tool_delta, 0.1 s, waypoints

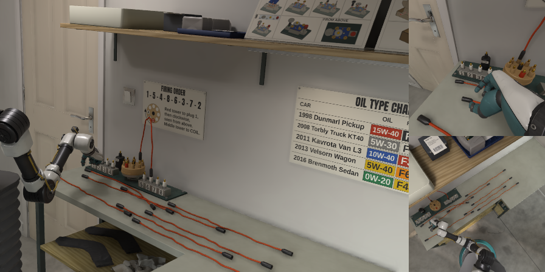R -520 702 2077, -44 81 38, 64 -2 77, 14, tips 15 26 124, 15 68 125, 7 43 74, -10 40 66, -22 39 59. Base. Camera 1595, 2 25 97, 100 -6 0

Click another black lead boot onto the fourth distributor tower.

R507505541502501498501t500501500i500500500m500500500r500500500l500500499 B499499501
